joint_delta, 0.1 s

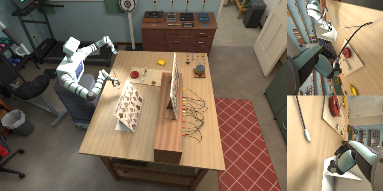R joints 78 41 -60 115 68 -120 74, 549 -87 99, 32 -50 -81, 84 54 0, 10, tips 14 23 91, 15 56 92, 5 37 62. L joints 17 71 26 125 113 -82 -35, 480 342 216, 69 14 -71, -20 98 0, 3, tips 15 -28 90, 16 -48 91, 6 -38 53. Torso joints 171. Base. Camera 1076 -1309 1413, -13 64 -76, 99 13 -6

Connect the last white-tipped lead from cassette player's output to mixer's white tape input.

R524411467441525419611499t500500500i499501500m500500499 L500498498500498501499497t500495498i501505498m500500500 T501 B500500500
